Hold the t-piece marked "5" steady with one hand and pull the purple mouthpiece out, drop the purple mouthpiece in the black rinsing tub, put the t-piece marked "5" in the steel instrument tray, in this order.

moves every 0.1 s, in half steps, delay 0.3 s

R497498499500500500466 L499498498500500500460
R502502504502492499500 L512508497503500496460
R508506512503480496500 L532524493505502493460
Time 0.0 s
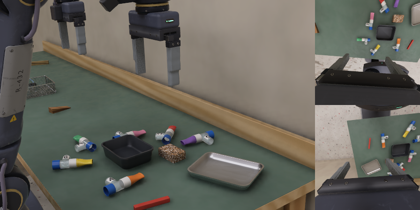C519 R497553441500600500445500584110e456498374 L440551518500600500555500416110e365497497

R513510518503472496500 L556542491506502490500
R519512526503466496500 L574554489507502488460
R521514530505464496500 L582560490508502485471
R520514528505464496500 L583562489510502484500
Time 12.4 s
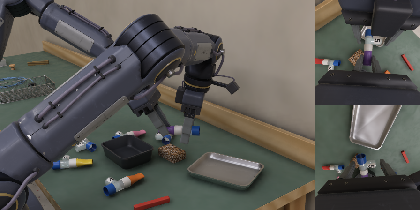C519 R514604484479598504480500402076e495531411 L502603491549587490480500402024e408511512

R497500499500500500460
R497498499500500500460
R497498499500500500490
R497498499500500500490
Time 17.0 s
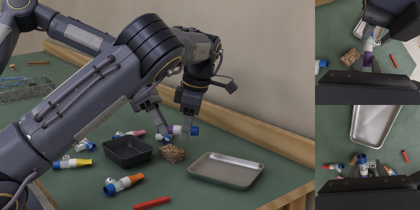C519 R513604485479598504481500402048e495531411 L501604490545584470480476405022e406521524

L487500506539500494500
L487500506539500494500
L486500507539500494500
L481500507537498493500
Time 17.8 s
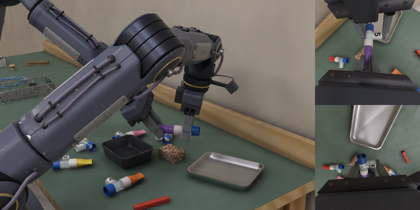C519 R514604484479598505481500402048e495531411 L497605492554583515480530407013e408503493

L481500502
L493500499
hold
hold
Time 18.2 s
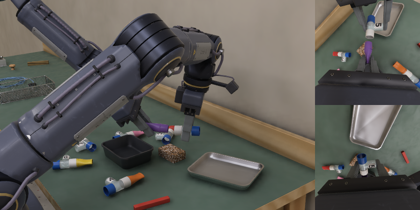C519 R514604484480598504480500402048e495531411 L491604494555582516481531407012e404501492

R517498490500496500500 L483498506496502511500
R538496477500490500500 L467498514490502520500
R556502469500486500500 L454500524484504527500
R569508463500484500500 L444506527482506531500
R570518460500484500500 L441512526482506533500
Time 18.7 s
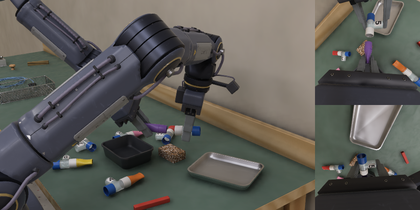C519 R516604483480598504482500402049e496533411 L489604495550585514479528406012e401502498

R566526462500484500500 L445518524484504532500
R550534469500486500500 L456522519487504528500
R532532483500488500500 L469522510489504523500
R515518490 L482514504494502514500
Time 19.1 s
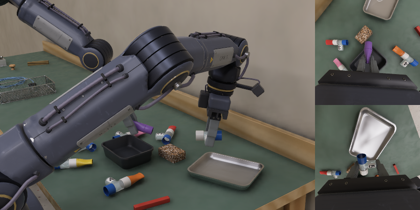C519 R531607475479598501494500400048e500540410 L477606500530595501471510405012e396505509

R503504496499498498500
hold
hold
L498522501
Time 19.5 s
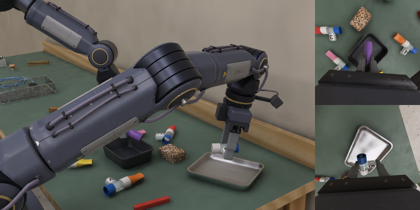C519 R537612472478598500501500400048e502543411 L472610503516598494468499405012e398508513

L498542501
L498548501
L500540500
L499528498
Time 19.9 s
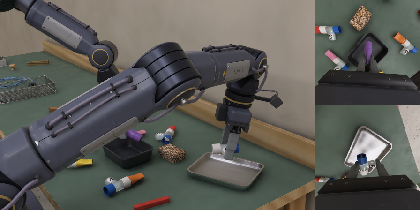C519 R537612472479598500501500400048e502543411 L472613502516598494468499405012e400509513

L497516499502500499529
L497506499
L499502498500500500500
hold
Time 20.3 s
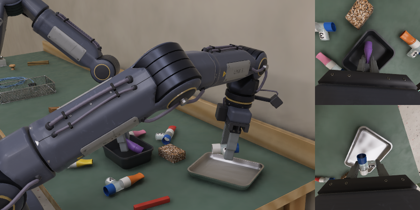C519 R537612472479598500501500400048e502543411 L472621503516598494469500405012e404511514

hold
L497498499
hold
hold
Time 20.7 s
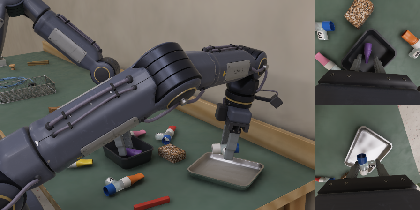C519 R537612472479598500501500400048e502543411 L472622503516598494469500405041e404512514

hold
R497522499 L497470499
R497546499 L493442499
R499552498 L484422499
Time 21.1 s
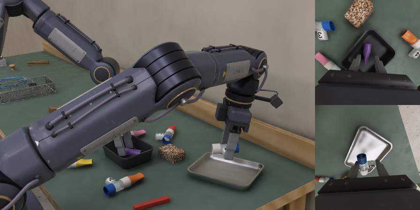C519 R537612472479598500501500400048e502543411 L472622503516598494469500405041e404512514

R499544498 L471418496500500500540
R499530498 L456422497500500500540
R497520499502500499517 L445430496500500500540
L445450496500500500540
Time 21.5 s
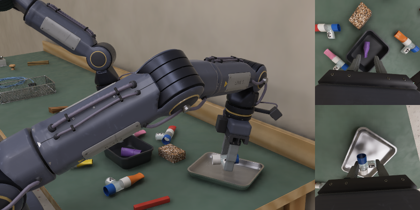C519 R537622472479598499501500400048e503547411 L469607502517598495469500405041e394506511

R497500499500500500500 L451468495500500500540
L470484497499500503540
hold
L500500500500500500500
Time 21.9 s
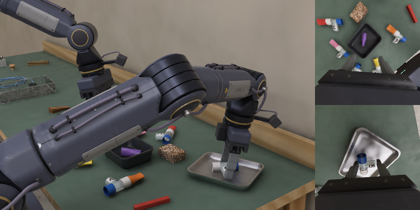C519 R537625472479598500501500400066e504548411 L458596501517598495469500405084e379500507

L499500498
hold
hold
hold
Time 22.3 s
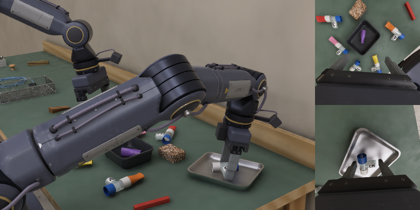C519 R537625472479598500501500400065e504548411 L457595501517598494469500405109e378500506

R498470496
R495442494
R489424487
R483420479500500500540e490460474
R474422468500500500540
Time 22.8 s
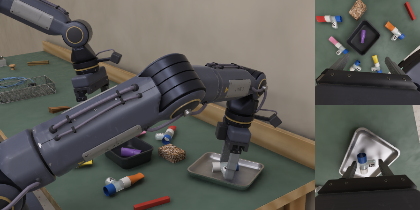C519 R537620472479598500501500400065e503545410 L457595501517598494469500405109e378500506

R467432458500500500540
R467448458500500500540
R471464463500500500533
R482484477
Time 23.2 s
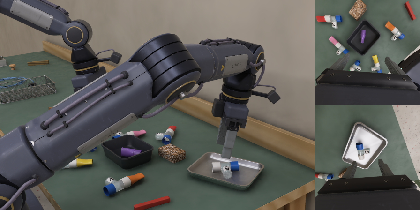C519 R533604467480598500501500400070e500534402 L457595501517598494469500405109e378500506

hold
R497500499
hold
R497498499
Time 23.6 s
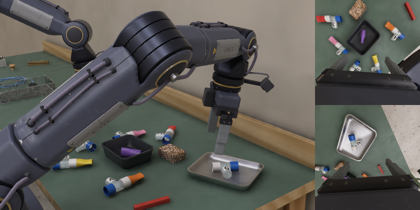C519 R528598460480598500501500400110e497529396 L457595501517598494469500405109e378500506

hold
hold
hold
hold
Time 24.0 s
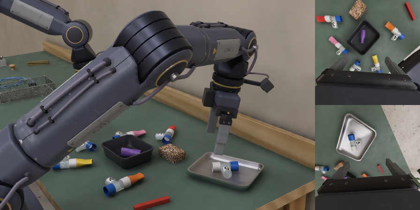C519 R528598461480598500501500400110e497529396 L457595501517598494469500405109e378500506

hold
hold
hold
hold
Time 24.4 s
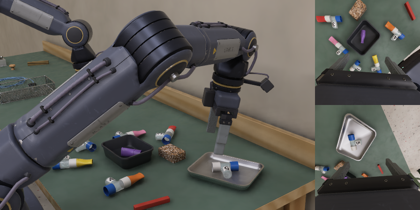C519 R528598461479598500501500400110e497529396 L457595501517598494469500405109e378500506

hold
hold
hold
hold
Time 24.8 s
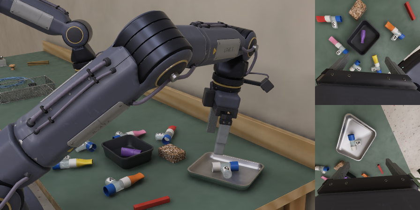C519 R528598461479598500501500400110e497529396 L457595501517598494469500405109e378500506

done
